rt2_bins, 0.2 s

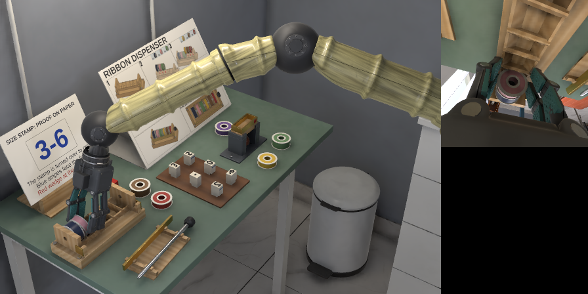R 1042 -244 67, 21 28 -94, -80 60 0, 55. Camera 754 986 1153, -2 -81 -58, -100 3 0

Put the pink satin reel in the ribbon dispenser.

0 128 129 128 128 128 128 152
